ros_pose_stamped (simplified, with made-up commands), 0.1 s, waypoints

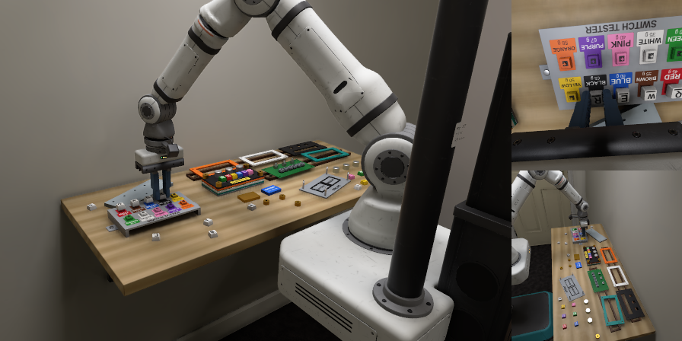R 559 236 41, 1 1 -100, 2 100 1, 17. Camera -328 664 498, 71 -59 -37, -63 -78 3
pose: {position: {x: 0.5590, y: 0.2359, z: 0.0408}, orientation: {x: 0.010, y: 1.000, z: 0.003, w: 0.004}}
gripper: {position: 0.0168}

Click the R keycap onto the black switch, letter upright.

pose: {position: {x: 0.5591, y: 0.2362, z: 0.0275}, orientation: {x: 0.010, y: 1.000, z: 0.003, w: 0.002}}
gripper: {position: 0.0000}
